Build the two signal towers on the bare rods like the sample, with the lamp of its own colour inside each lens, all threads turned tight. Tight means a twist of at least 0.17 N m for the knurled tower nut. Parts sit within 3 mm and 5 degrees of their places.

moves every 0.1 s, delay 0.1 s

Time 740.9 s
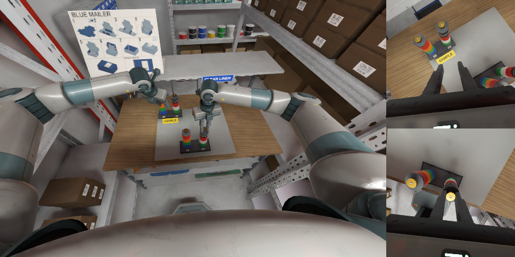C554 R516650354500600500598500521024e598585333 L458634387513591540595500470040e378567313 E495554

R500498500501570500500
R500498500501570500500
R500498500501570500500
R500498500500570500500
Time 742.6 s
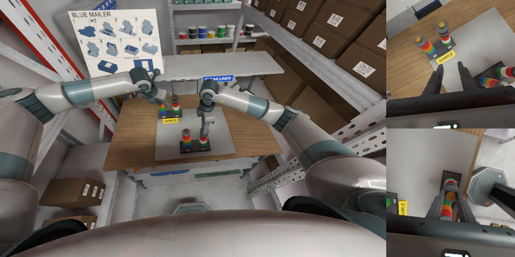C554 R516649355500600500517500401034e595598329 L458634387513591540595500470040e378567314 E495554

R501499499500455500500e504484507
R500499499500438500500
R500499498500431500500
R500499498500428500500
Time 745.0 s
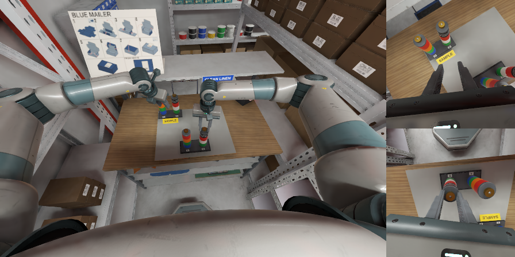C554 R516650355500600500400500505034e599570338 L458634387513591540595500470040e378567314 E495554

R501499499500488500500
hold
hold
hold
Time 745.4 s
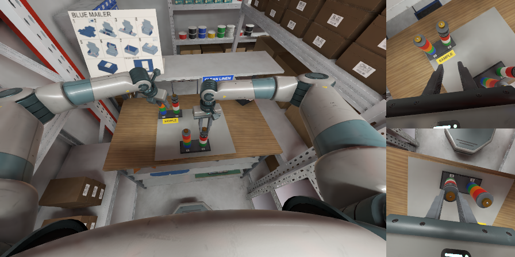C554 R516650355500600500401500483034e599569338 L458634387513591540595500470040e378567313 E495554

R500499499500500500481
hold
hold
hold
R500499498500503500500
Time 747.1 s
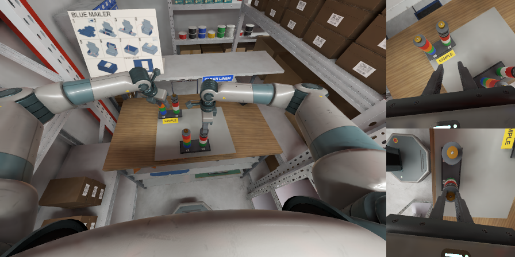C554 R516650354500600500510500600024e599577335 L458634387513591540595500470040e378567313 E495554

R499498499500569500500
R499498499500569500500e498511497
R499498499501569500500
R499498499501569500500
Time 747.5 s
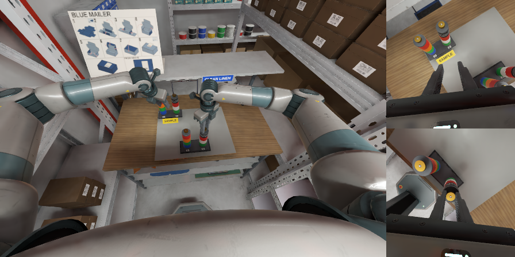C554 R516650354500600500583500555024e599583334 L458634387513591540595500470040e378567313 E495554

R500498499501568500500
R500498499501568500500
R500498500500569500500
R500498500500569500500
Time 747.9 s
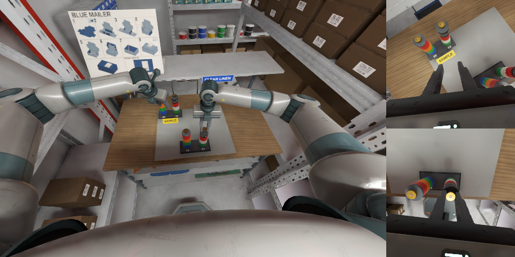C554 R516650354500600500598500481024e598588332 L458634387513591540595500470040e378567313 E495554

R500498500500569500500
R500498499500569500500
R500498499500569500500
R500498499501565500500e494514496
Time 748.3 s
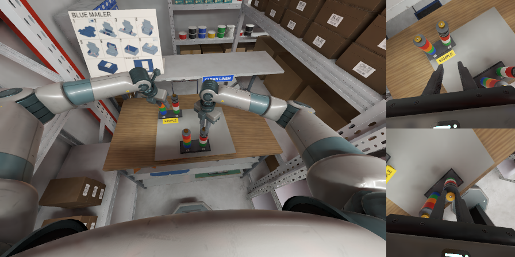C554 R516650354500600500563500423024e597593330 L458634387513591540595500470040e378567313 E495554

R500498499500547500500
R500498499500526500500
hold
hold
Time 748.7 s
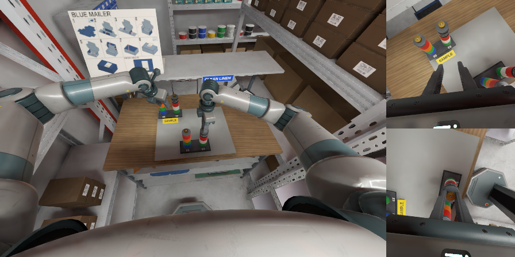C554 R516650354500600500519500402024e596596329 L458634387513591540595500470040e378567313 E495554

hold
hold
R500498499500500500510
hold
hold
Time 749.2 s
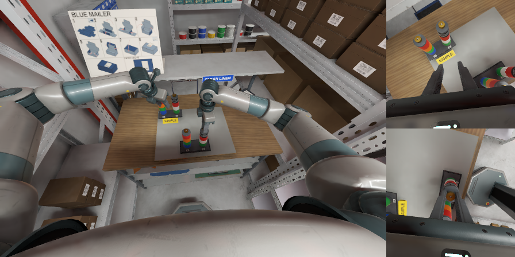C554 R516649355500600500517500402034e596596329 L458634387513591540595500470040e378567314 E495554

hold
R501500499500488500500
R501499499500466500500
R501499499500445500500
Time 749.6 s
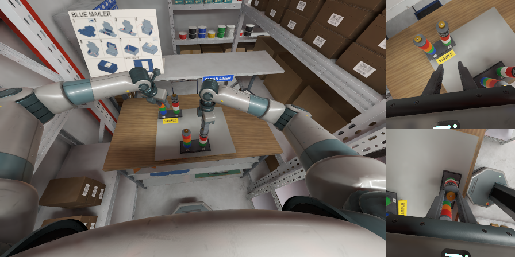C554 R516649355500600500524500403034e596596330 L458634387513591540595500470040e378567314 E495554

R500499499500433500500
R500499498500429500500
R500499498500428500500
R500499498500428500500
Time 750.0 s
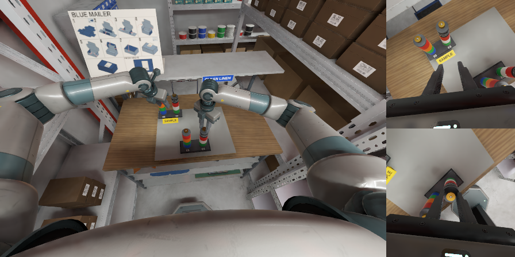C554 R516649355500600500577500436034e597591331 L458634387513591540595500470040e378567314 E495554

R501499499500428500500
R501499499500428500500
R501499499500427501500
R500499499500427501500
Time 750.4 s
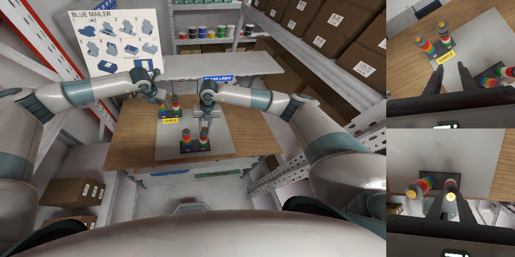C554 R516649354501600500597499523034e598585334 L458634387513591540595500470040e378567314 E495554

R500498499500427501500
R500499499500428500500e500482506
R500499499500428500500
R500499499500428500500
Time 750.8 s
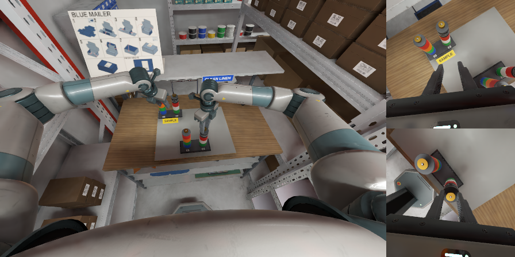C554 R516649355500600500557500582034e599581335 L458634387513591540595500470040e378567314 E495554

R500499499500427500500
R500499499500427500500
R501499499500427500500
R501499499500428500500
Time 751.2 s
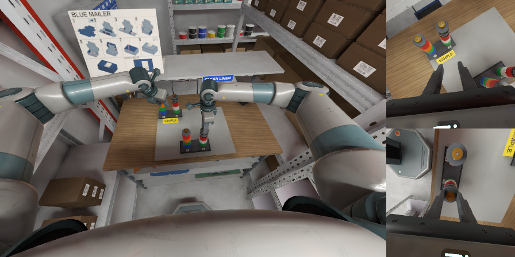C554 R516649355500600500468500595034e599574336 L458634387513591540595500470040e378567314 E495554

R500499499500428500500
R500499498500428500500
R500499498500427500500
R500498499500435500500
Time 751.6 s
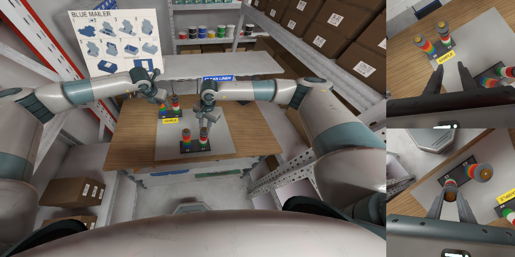C554 R516649355500600500414500550034e599572337 L458634387513591540595500470040e378567314 E495554

R501499499500449500500
R500499499500466500500
hold
hold
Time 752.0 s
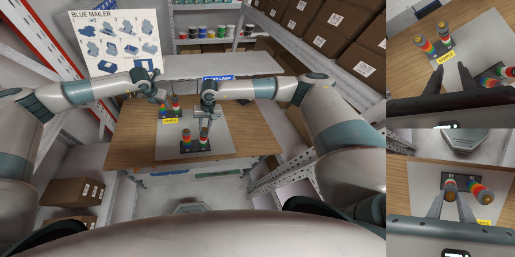C554 R516649355500600500401500489034e599569338 L458634387513591540595500470040e378567314 E495554

hold
hold
R501499499500500500481
hold
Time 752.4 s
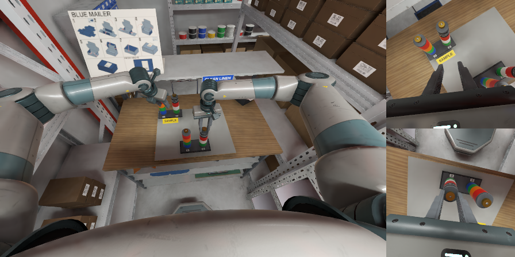C554 R516649355500600500401500483032e599569338 L458634387513591540595500470040e378567314 E495554

hold
hold
R500499499500503500500e496496502
R500499499500521500500e497500501
R500499499500543500500
